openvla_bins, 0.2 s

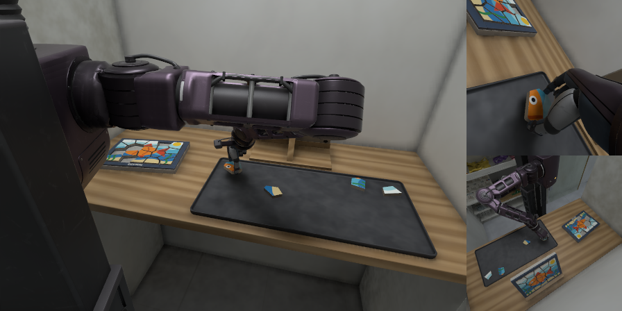R 1 29 818, -1 85 52, -25 -51 83, 34, tips 12 8 104, 13 72 106, 6 38 53, -8 35 48, -18 35 43. Base. Camera 1307, 0 -87 -50

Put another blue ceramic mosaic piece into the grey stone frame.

87 113 141 128 103 113 62 128 128 128 128 128 128 128 128 128 128 128 128 128 128 128 128 128 128
